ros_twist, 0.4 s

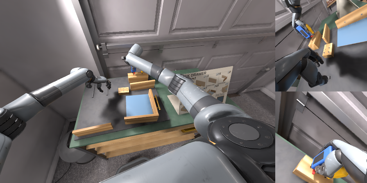R 791 -214 173, 4 -1 -100, 98 -17 4, 37, tips 16 23 123, 26 74 125, 6 78 124, -15 70 121. L 675 51 104, 0 0 -100, -40 92 0, 40, tips 17 -18 123, 26 -75 125, 6 -75 125, -15 -75 121. Base. Camera 124 -26 634, 62 -22 -75, -33 -94 0

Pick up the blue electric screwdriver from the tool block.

right_twist: {linear: {x: 0.002, y: 0.000, z: 0.007}, angular: {x: -0.02, y: 0.02, z: 0.00}}
right_gripper: {position: 0.021}
right_thumb: {thumb_x: 0.000, thumb_y: 0.000, thumb_z: 0.000}
right_index: {index_x: 0.000, index_y: 0.000, index_z: 0.000}
right_middle: {middle_x: 0.000, middle_y: 0.000, middle_z: 0.000}
right_ring: {ring_x: 0.000, ring_y: 0.000, ring_z: 0.000}
left_twist: {linear: {x: 0.000, y: 0.000, z: 0.000}, angular: {x: 0.00, y: 0.00, z: 0.00}}
left_gripper: {position: 0.040}
left_thumb: {thumb_x: 0.000, thumb_y: 0.000, thumb_z: 0.000}
left_index: {index_x: 0.000, index_y: 0.000, index_z: 0.000}
left_middle: {middle_x: 0.000, middle_y: 0.000, middle_z: 0.000}
left_ring: {ring_x: 0.000, ring_y: 0.000, ring_z: 0.000}
cmd_vel: {linear: {x: 0.000, y: 0.000}, angular: {z: 0.000}}
